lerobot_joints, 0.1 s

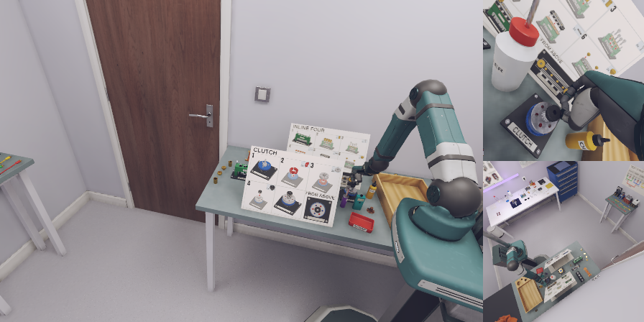R joints 72 51 118 -26 0, 233 -478 65, 0 0 -100, 31 -95 0, 0, tips 14 44 105, 19 52 108, 7 45 63. Torso joints 766. Base. Camera 417 717 859, 29 -78 -55, -92 -38 6
{"j1.pos": 71.7, "j2.pos": 51.0, "j3.pos": 117.8, "j4.pos": -26.1, "j5.pos": 0.1, "grip.pos": 0, "thumb_x.pos": 13.6, "thumb_y.pos": 44.3, "thumb_z.pos": 105.4, "index_x.pos": 19.3, "index_y.pos": 51.9, "index_z.pos": 108.0, "middle_x.pos": 6.6, "middle_y.pos": 45.2, "middle_z.pos": 63.2, "t1.pos": 765.8, "forward.pos": 0.0, "left.pos": 0.0, "turn_left.pos": 0.0}

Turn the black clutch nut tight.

{"j1.pos": 71.4, "j2.pos": 49.4, "j3.pos": 125.1, "j4.pos": -31.3, "j5.pos": 0.5, "grip.pos": 0, "thumb_x.pos": 17.4, "thumb_y.pos": 43.6, "thumb_z.pos": 104.9, "index_x.pos": 19.7, "index_y.pos": 49.8, "index_z.pos": 106.5, "middle_x.pos": 6.6, "middle_y.pos": 45.8, "middle_z.pos": 61.0, "t1.pos": 765.8, "forward.pos": -0.3, "left.pos": 0.0, "turn_left.pos": -0.1}
